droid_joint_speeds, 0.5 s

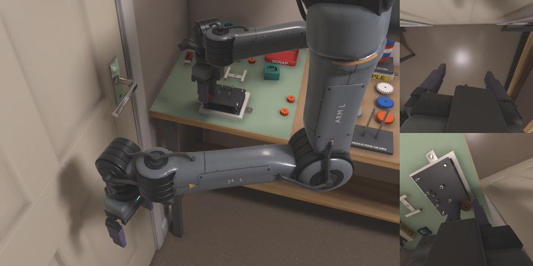R joints 4 -8 -31 81 71 -85 142, 390 -82 63, 0 0 -100, 3 100 0, 33. L joints -10 -6 31 101 -27 -90 -4, 330 380 70, 0 0 -100, 0 -100 0, 94. Torso joints 786. Base. Camera -23 729 852, 33 -61 -72, -88 -47 0

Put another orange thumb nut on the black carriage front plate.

[0.06, 0.21, -0.24, 0.15, 0.00, -0.25, 0.16, 0.65, 0.00, 0.00, 0.00, 0.00, 0.00, 0.00, 0.00, 0.00, -0.001, 0.000, 0.000, 0.000]
